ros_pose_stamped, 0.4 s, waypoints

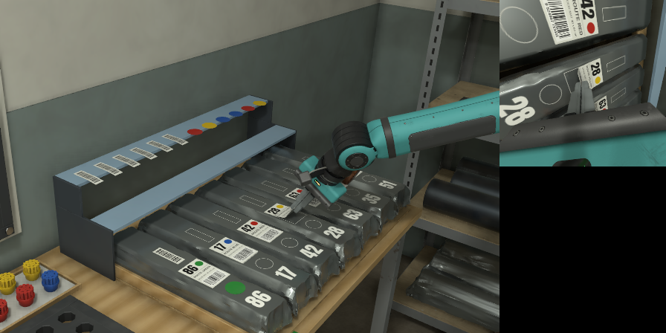R 733 100 101, 50 -16 -85, 81 -25 53, 0. Camera 509 1312 782, 25 -87 -43, -95 -30 5
pose: {position: {x: 0.7327, y: 0.0997, z: 0.1005}, orientation: {x: 0.775, y: 0.569, z: 0.162, w: 0.223}}
gripper: {position: 0.0003}

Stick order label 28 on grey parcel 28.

pose: {position: {x: 0.7366, y: 0.0991, z: 0.0924}, orientation: {x: 0.800, y: 0.587, z: 0.072, w: 0.100}}
gripper: {position: 0.0243}
